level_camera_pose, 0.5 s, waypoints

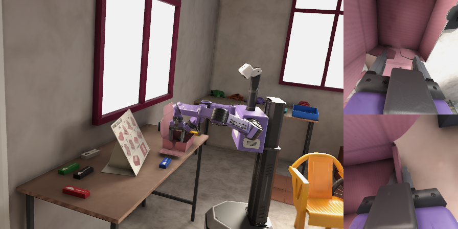R 125 704 2221, -53 82 20, 31 -3 95, 15. L 86 648 1997, 1 100 0, 95 -1 -31, 72. Base. Camera 731, 2 23 97, 100 -9 0
R531676805447582520531497595015 L522662749501600500595499469072 B500500500

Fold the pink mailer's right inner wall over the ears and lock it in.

R530680806445580525531492595014 L521663749501600500595498469072
